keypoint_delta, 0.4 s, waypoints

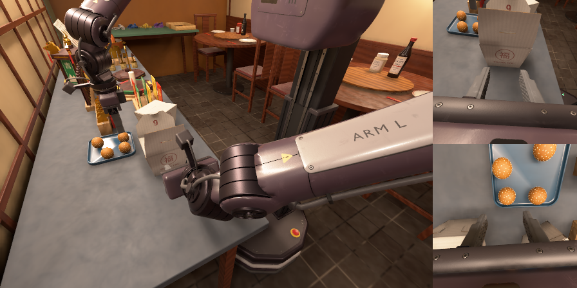R -319 355 554, 3 100 1, -48 1 88, 56. L -86 342 348, -42 47 78, 88 0 48, 46. Base. Camera 1237, 1 61 79, 100 -2 0

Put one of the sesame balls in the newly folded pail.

R499594501492502499492499499 L500500500499499500499499500 B500500500
